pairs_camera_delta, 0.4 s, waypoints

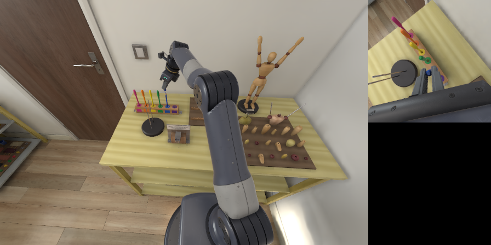R -107 -202 767, -39 45 80, 40 -70 59, 12. Base. Head 4 50. Camera 662, 0 -64 -77

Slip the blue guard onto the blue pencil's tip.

position x=+2 y=+5 z=+3 grip=-3 | base forward=+0 left=+1 turn_left=+0.0 | head pan=+0.0 tilt=-0.1
